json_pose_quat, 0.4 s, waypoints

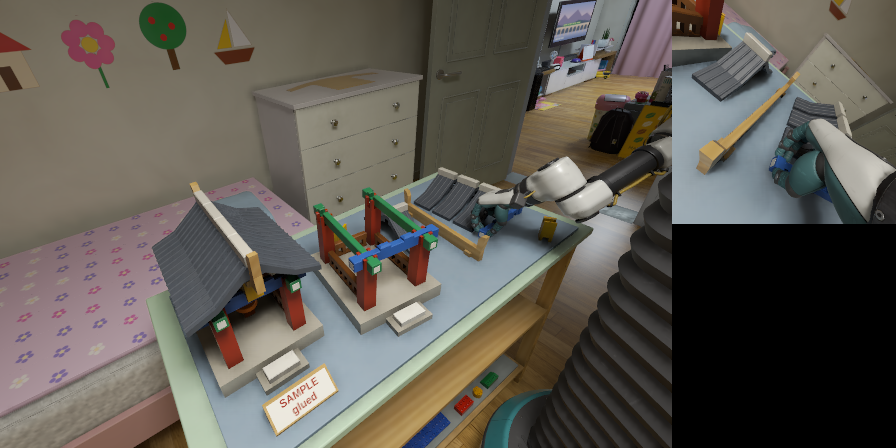R 182 -420 35, 4 -8 -100, 42 -90 9, 15, tips 15 32 124, 24 62 125, 7 62 125, -10 40 62, -21 40 56. Base. Camera 661 210 545, -12 -83 -55, -98 18 -7
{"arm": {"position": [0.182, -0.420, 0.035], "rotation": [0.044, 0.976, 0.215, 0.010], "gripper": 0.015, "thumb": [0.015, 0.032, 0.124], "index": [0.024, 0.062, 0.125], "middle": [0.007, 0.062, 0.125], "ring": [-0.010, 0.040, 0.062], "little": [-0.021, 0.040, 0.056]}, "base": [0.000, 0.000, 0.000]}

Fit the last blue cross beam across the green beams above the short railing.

{"arm": {"position": [0.182, -0.420, 0.056], "gripper": 0.000, "thumb": [0.017, 0.054, 0.116], "index": [0.022, 0.049, 0.121], "middle": [0.006, 0.051, 0.120], "ring": [-0.010, 0.040, 0.058], "little": [-0.021, 0.041, 0.053]}}
